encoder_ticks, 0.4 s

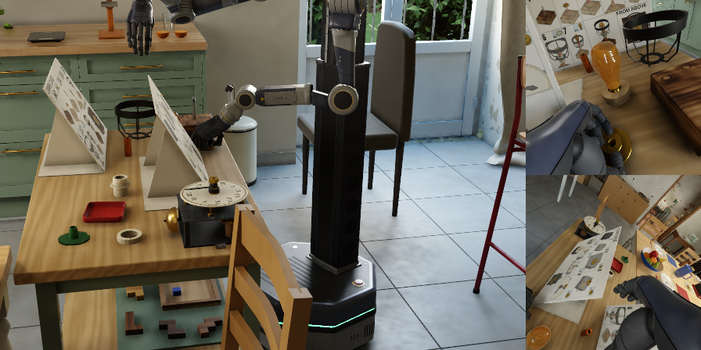R joints 44 75 -60 83 84 -82 -23, 553 -176 1136, 0 0 -100, 57 82 0, 96, tips 15 -12 123, 21 106 124, 4 106 125, -13 107 122, -28 104 102. L joints 28 10 -74 82 11 -43 32, 400 -92 800, -13 -35 -93, -94 34 0, 14, tips 17 -25 106, 18 -66 108, 6 -44 72, -10 -40 64, -21 -39 58. Torso joints 672. Base. Camera 1615 1781 1576, -57 -74 -36, -79 61 1
2550,2898,1368,2989,3001,1110,1785,96,15,-12,123,21,106,124,4,106,125,-13,107,122,-28,104,102,2363,2161,1207,2979,2169,1564,2415,14,17,-25,106,18,-66,108,6,-44,72,-10,-40,64,-21,-39,58,672,0,0,2048

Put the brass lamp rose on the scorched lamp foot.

2551,2897,1367,2989,3000,1111,1785,96,15,-12,123,21,106,124,4,106,125,-13,107,122,-28,104,102,2355,2192,1206,3037,2205,1497,2404,0,17,-28,105,19,-60,106,6,-44,67,-10,-40,59,-20,-39,55,673,0,0,2048
